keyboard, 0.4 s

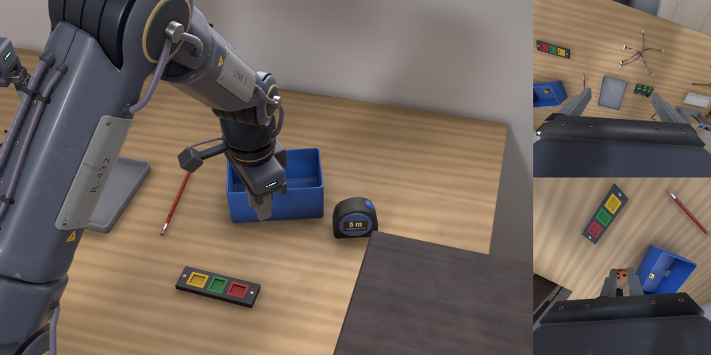R -60 722 693, 1 100 9, -44 -7 89, 19. L -417 554 723, 0 100 0, -99 0 15, 110. Camera 1537, -5 69 72, 100 7 0

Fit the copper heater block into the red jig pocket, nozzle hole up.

R> a25 f2 s48 i2 q16 l1 x19
